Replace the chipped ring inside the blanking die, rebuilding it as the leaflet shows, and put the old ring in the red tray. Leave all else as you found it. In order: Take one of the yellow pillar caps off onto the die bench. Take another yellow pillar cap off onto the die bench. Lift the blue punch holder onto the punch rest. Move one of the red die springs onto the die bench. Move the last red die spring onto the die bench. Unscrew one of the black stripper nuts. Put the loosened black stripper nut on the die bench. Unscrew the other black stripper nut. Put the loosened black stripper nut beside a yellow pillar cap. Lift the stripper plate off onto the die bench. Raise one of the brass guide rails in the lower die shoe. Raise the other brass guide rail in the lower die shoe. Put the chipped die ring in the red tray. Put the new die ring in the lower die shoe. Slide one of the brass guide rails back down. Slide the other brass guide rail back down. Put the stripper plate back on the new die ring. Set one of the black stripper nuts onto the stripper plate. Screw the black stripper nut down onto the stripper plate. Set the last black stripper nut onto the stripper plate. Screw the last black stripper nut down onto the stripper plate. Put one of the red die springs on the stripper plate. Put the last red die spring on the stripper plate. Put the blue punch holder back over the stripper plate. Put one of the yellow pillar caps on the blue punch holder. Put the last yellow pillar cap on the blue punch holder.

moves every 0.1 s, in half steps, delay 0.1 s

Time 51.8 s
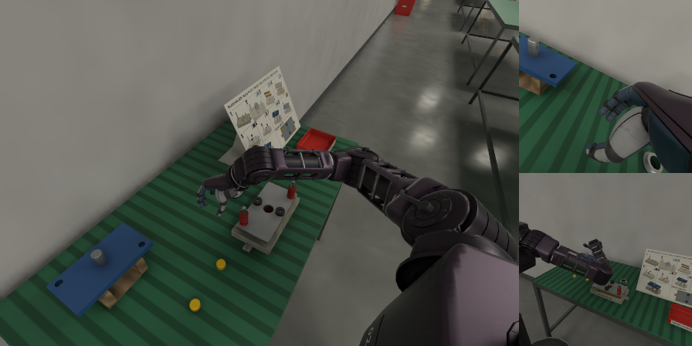C543 R475631356486597480417499555040t513513605i520566605m505566606r492534556l482533550e566600368

R580512531527488483500
R558524521520492488500
R531520510511494493500
R510510503
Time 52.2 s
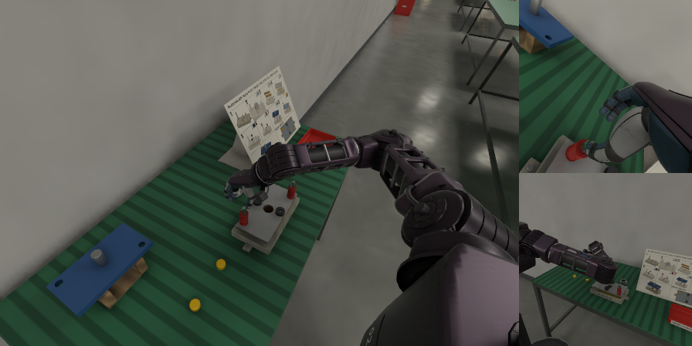C543 R491633363498600498412499548040t513513605i520566605m505566606r492534556l482533550e578589370

R502502501501500498500
hold
hold
R500498497e497488503
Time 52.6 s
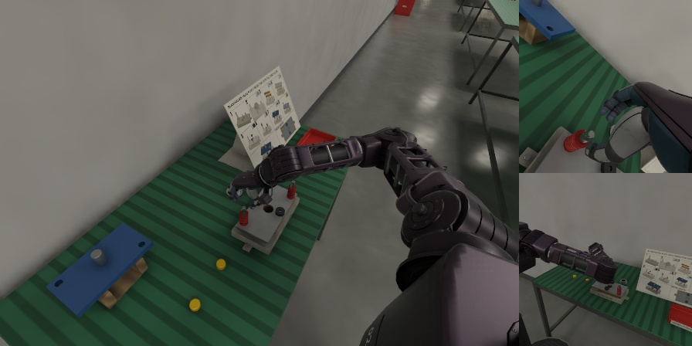C543 R493634364499600500412499547040t513513605i520566605m505566606r492534556l482533550e579588370

Re497472507
Re494462511
Re492462509
Re494466508
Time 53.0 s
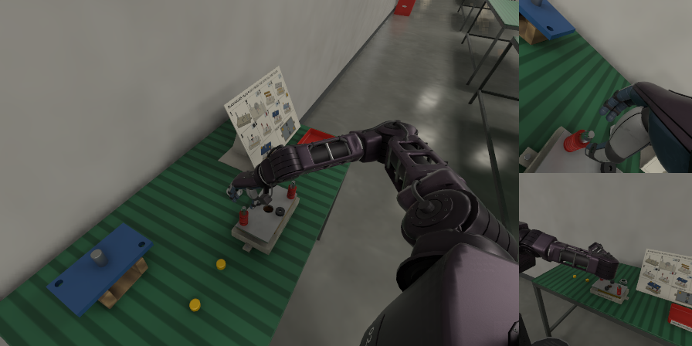C543 R493634364499600500412499547040t513513605i520566605m505566606r492534556l482533550e579584372

Re495470506
Re498472506
Re493472505
hold
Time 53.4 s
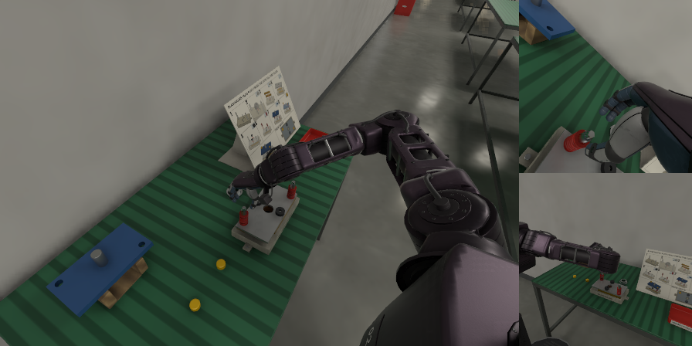C543 R493634364499600500412499547040t513513605i520566605m505566606r492534556l482533550e578578373

Re495478503
Re495478503
Re492474504
Re492476504
